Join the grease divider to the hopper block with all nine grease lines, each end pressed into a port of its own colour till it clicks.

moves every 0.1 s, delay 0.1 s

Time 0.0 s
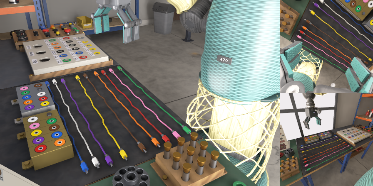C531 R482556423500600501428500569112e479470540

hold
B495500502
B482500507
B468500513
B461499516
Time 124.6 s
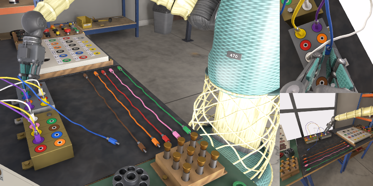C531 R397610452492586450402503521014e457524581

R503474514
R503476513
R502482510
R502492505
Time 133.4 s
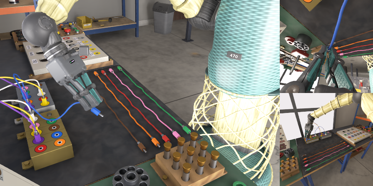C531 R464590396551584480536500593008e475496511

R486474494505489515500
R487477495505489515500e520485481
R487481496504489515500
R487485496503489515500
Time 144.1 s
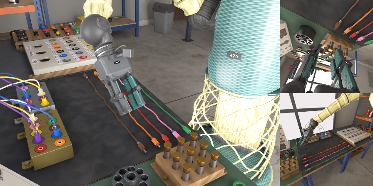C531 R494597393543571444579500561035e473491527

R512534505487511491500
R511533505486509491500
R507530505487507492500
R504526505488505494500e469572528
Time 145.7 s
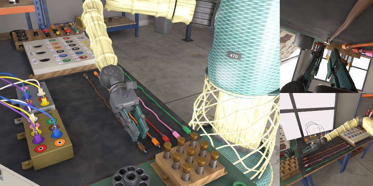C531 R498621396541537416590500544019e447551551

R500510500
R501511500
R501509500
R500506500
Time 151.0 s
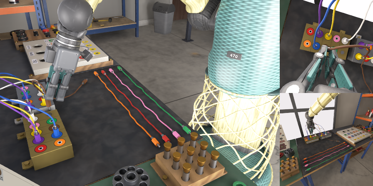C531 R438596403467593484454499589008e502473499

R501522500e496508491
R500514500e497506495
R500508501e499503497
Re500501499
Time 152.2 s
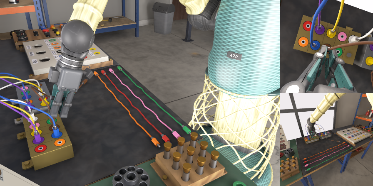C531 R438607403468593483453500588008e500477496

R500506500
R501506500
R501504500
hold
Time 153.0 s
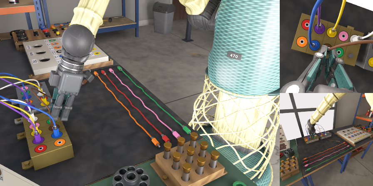C531 R438610403467593482453500588008e500478494

R500511500
R500510500
R500511500
R500511500
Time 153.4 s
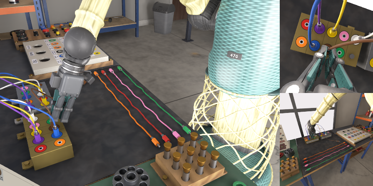C531 R438611403466592482453500588008e501478492

R500512500
R500513500
R500514500
R500514500
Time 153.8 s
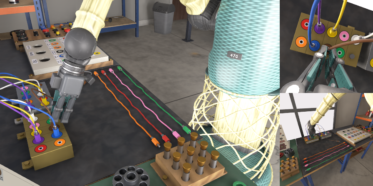C531 R438611403465592482453500588008e502478491

R500514500
R500512500
R500513500
hold
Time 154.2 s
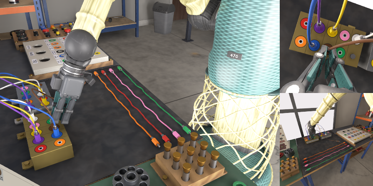C531 R438612403465592481453500588008e502478491

hold
R500507500
R500502500
R499499499
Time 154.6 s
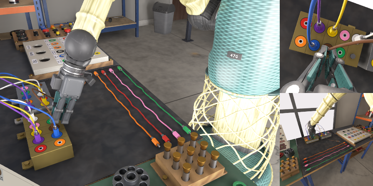C531 R438612403466592482453500588008e502478491

R499498499e492502506
R500498499
hold
hold
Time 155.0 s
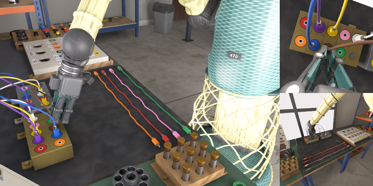C531 R438612403468593483453500588008e499479493

R500498499500500500527
hold
hold
R500498500
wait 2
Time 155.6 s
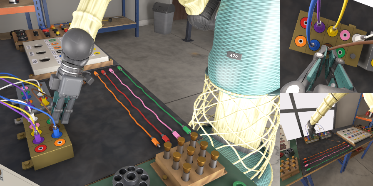C531 R438612403468593483453500588008e499479494

hold
hold
R501499500
R503491501
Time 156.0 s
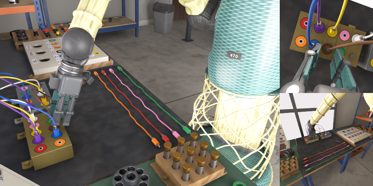C531 R438612403468593483453500588035e499479494

R506481503
R509469505
R511461507
R511453509500498500500e508478533
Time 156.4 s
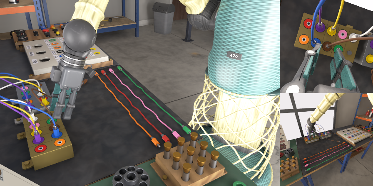C531 R441602404468593483453500588035e503472500

R509451513500495499500
R503458523503492495500
R497470531506489492500
R493485535508489489500
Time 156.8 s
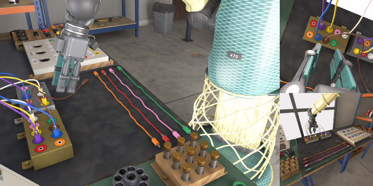C531 R444584411471594482447500585035e502467514

R492496538509490487500
R493500540511491487500e469520534
R493502543512491487500
R493502545512491487500
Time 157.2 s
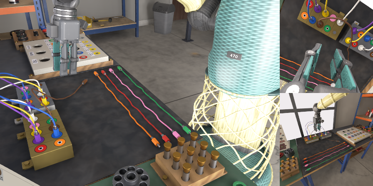C531 R441580429492599493434500575035e487474535

R494503546512492488500
R495503546513492489500
R495503546513491489500e487512514
R496505546513491489500e488512512
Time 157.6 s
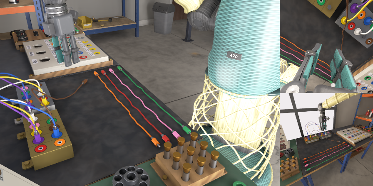C531 R438581448509599510425500566035e481479544

R496508547514492489500e490510508
R497512546515492490500e491510503
R497516544515491491500
R497521541515491491500
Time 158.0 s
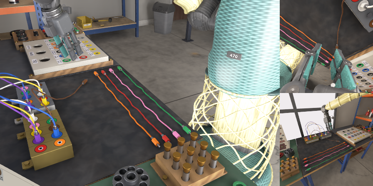C531 R437584468521593531417500556035e478483547

R498526538515492491500
R499531533515492492500e488515485
R499535529516491493500e487518479
R500539523516492493500e487521471
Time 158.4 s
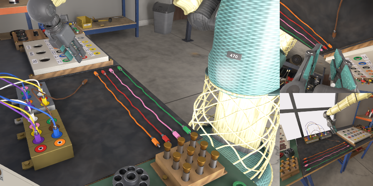C531 R436594482526583549411500546035e474487544

R500540518516494493500e487524465
R500536512516495494500e488525462
R500531507514496495500
R500526502512498496500
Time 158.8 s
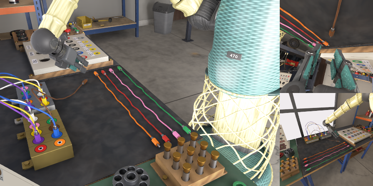C531 R436612490529564572407500537035e468499526

R500520500509499497500
R500514499507500498500
R500509499504500498500
R500504499502500499500
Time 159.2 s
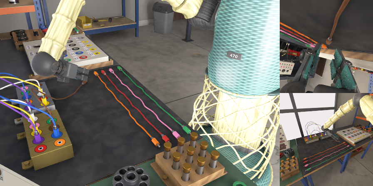C531 R435619491530553579407500536035e466505518

hold
hold
R502503500500501500484
R502507501
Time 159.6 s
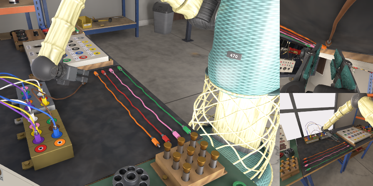C531 R435621490531552580407500536035e466507516

R501509501500501500500
R501509500500501501500
R502507500e497506501
R501505500
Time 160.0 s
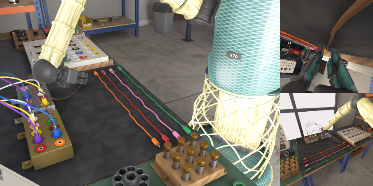C531 R436624490532552579407500537019e465509515

hold
hold
R500501500500500500481
hold
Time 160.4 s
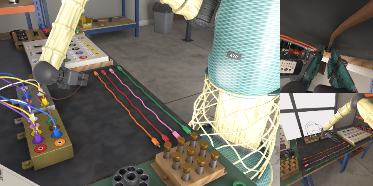C531 R436625491532552579407500538019e464510516

hold
hold
R500499500
R500492500497500501500
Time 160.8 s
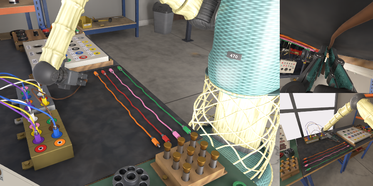C531 R436625491532551579407500538008e464510516

R500483500494501502500
R498472499491502504500
R495466498488502505500
R492463497486504506500e508473542
